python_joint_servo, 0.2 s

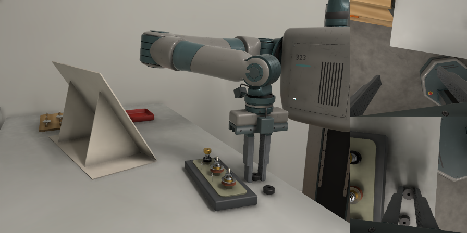R joints 96 12 -96 116 -87 83 -140, 450 37 12, 0 0 -100, -90 44 0, 24. L joints -16 129 24 122 124 -74 40, 445 372 197, 0 0 -100, 0 -100 0, 128. Torso joints 555. Base. Camera 1051 489 361, -60 -76 -26, -79 62 -1
right.servo_j([1.671, 0.209, -1.673, 2.027, -1.524, 1.456, -2.448])
right.gripper.move(0.024)
left.servo_j([-0.271, 2.254, 0.412, 2.125, 2.173, -1.292, 0.706])
left.gripper.move(0.128)
torso.move(0.555)
base.move(0.000, 0.000, 0.000)

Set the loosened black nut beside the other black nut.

right.servo_j([1.669, 0.208, -1.675, 2.026, -1.525, 1.455, -2.449])
right.gripper.move(0.036)
left.servo_j([-0.271, 2.254, 0.412, 2.124, 2.173, -1.292, 0.705])
